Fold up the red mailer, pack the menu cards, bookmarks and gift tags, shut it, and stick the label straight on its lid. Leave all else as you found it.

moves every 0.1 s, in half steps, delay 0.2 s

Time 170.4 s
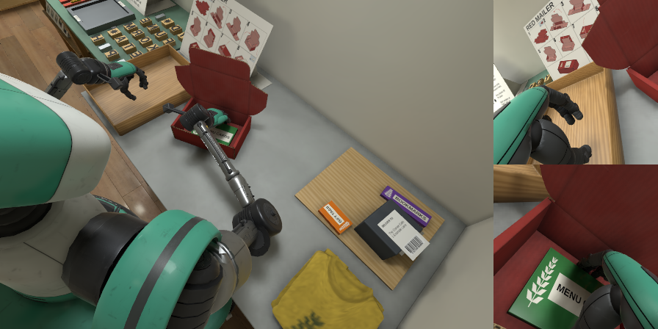C558 R476679397502600503538496592096t515486621i521606624m504608624r487605621l472602603e512648302 L415648415508598516455518413037t515479625i523427626m507427625r490460567l479461560e340645341

R498422496l500506496
R495414492500498500500l500505497
R488416473
R483426455i500504498
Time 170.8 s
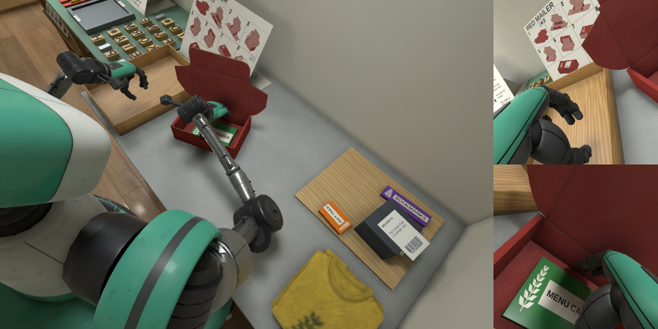C558 R476668397502600503539496592096t515484621i521607624m504610623r487610619l472607600e513645304 L415648415508598516455518413037t515479625i523427626m507427625r490460567l479461560e340645341

R487456465t501498500e506490506
R495484486t500499500
hold
hold
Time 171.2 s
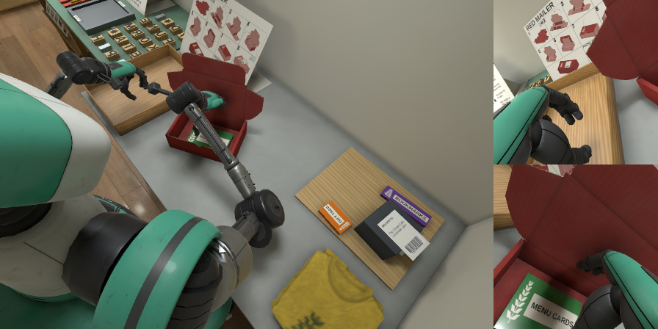C558 R473653390501600504538496592096t515483621i521606624m504610623r487611619l472609599e514642307 L415648415508598516455518413037t515479625i523427626m507427625r490460567l479461560e340645341

hold
hold
R550496472500506500500t500506503i500493502m500494502r500496503l500493505
R600494444500512500500t500512504i500488502m500489502r500490503l500488507
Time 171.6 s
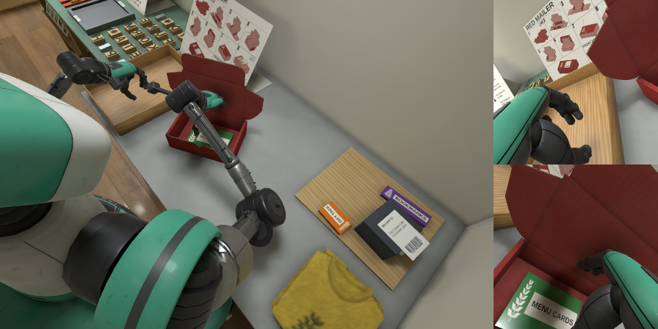C558 R473653390501600503538496592096t515483621i521606624m504610623r487611619l472609599e514642307 L415648415508598516455518413037t515479625i523427626m507427625r490460567l479461560e340645341

R621492431500514500500t500513503i500489500m500488501r500488502
R621490431500514500500i500493499m500489501r500488500e572496414
R619490431500516498500i500494499m500488500r500488500l501493503e567488411
R617492433500516498500t500506500m500495500r500495500l500496502e561482407
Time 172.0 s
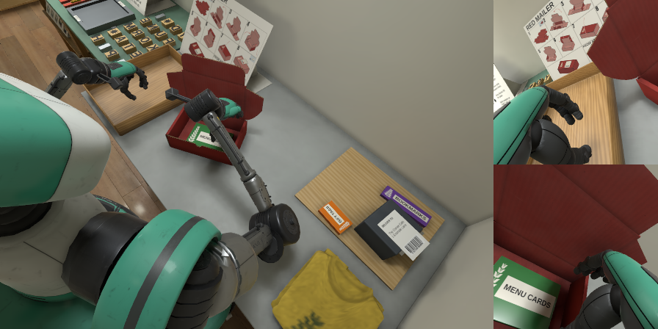C558 R493652379501600504546496589085t515495624i521592626m504598625r487600622l472597606e528643291 L415648415508598516455518413037t515479625i523427626m507427625r490460567l479461560e340645341

R615492435498514500500t500505500m500495500r500495500l500496502
R616492439498514500500t500504500r500496500l500497501
R612494445500512498500t500504500
R607498454500510498500t500501500i500499500
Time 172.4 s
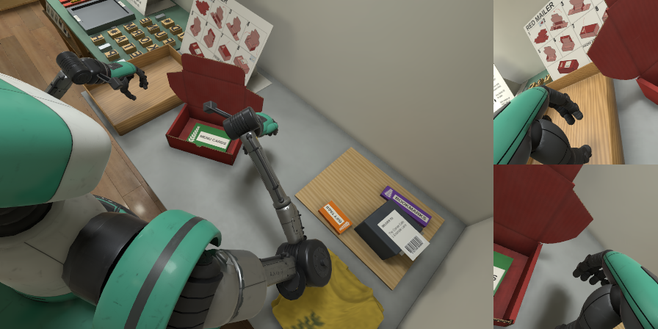C558 R515650366501600503554496584073t515501625i521588625m504590625r487592622l472592608e537640275 L415648415508598516455518413037t515479625i523427626m507427625r490460567l479461560e340645341

R599502462500510500500t500506500i500496500m500498500
R598502467500510500500t500501500i501500500m500499500
R596504471500508500500t500504500i500499500m500498500e514462445
R596504473500508498500t500499500i500502500m499500500
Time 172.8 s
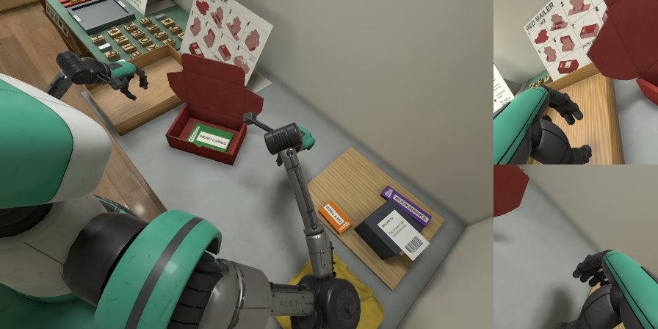C558 R542650355502600504562496579065t515506625i521585625m504587625r487588622l472590609e544631253 L415648415508598516455518413037t515479625i523427626m507427625r490460567l479461560e340645341

R596504471500508498500t500499500m500501500
R596504471500508500500t500499500m500501500
R596504473500508500500
R596504473500508500500
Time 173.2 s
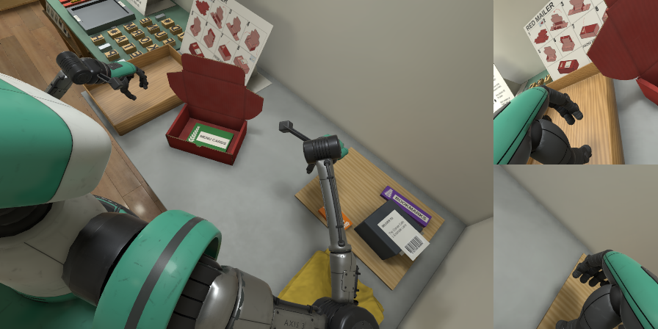C558 R563652348502600503566496575066t515506625i521587625m504587625r487588622l472590609e546625244 L415648415508598516455518413037t515479625i523427626m507427625r490460567l479461560e340645341

R596504473500508498500
R596504473500510498500
R598506471500510498500
R598506471500508500500
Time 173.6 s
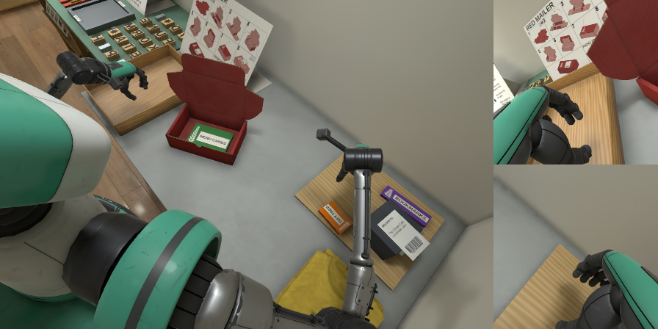C558 R585653342502600503571497571066t515506625i521587625m504587625r487588622l472590609e546624242 L415648415508598516455518413037t515479625i523427626m507427625r490460567l479461560e340645341

R596504473502508500500
R596504473502508498500
R596504473500508498500
R598504473500508498500
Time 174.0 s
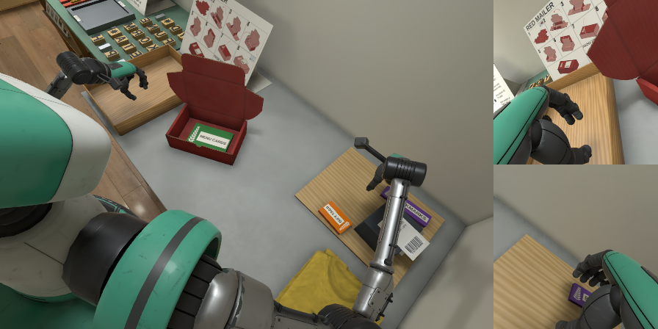C558 R606654335502600503575497566066t515506625i521587625m504587625r487588622l472590609e547622245 L415648415508598516455518413037t515479625i523427626m507427625r490460567l479461560e340645341

R598504473502508498500
R590504473502508498500
R555502484500506498500
R518500497
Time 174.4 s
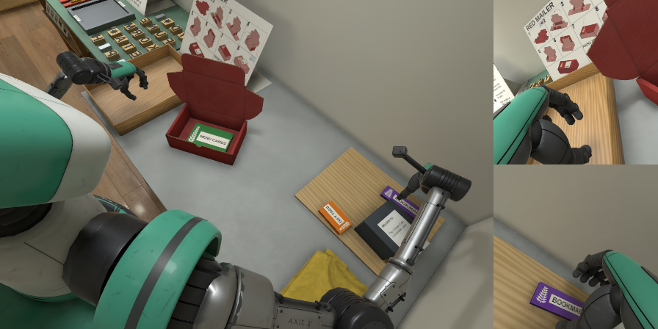C558 R627655329502600503579497562066t515506625i521587625m504587625r487588622l472590609e549620253 L415648415508598516455518413037t515479625i523427626m507427625r490460567l479461560e340645341

hold
hold
R500500500
R500506500
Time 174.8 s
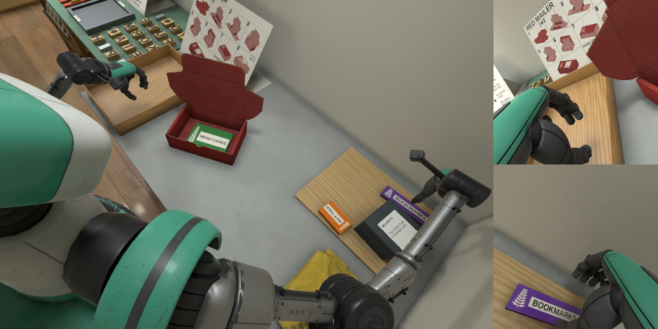C558 R632656327503600502580496560066t515506625i521587625m504587625r487588622l472590609e550620255 L415648415508598516455518413037t515479625i523427626m507427625r490460567l479461560e340645341

R500532498
R498560498
R498570498500502500500
R498566498
